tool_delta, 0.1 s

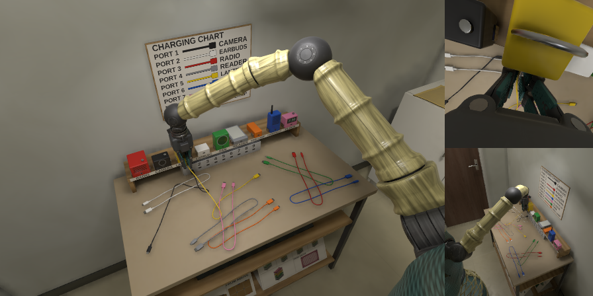R -193 737 796, 1 100 1, 91 -1 41, 11. Base. Camera 852, -4 64 76, 100 5 0

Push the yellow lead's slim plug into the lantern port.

R499501501500501500489 B500500500
